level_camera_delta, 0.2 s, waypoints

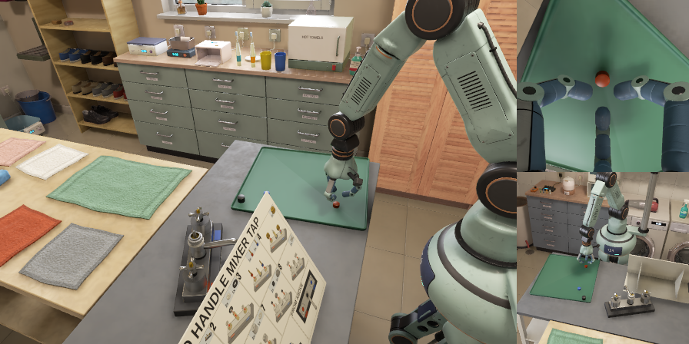R 213 688 811, -1 100 0, -98 -1 19, 27, tips 0 -21 133, 19 11 133, -19 11 133. Base. Camera 738, -3 59 81, 100 5 0

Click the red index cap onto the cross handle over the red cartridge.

R500504499500500500499t500499500i500500500m500500500 B500500500
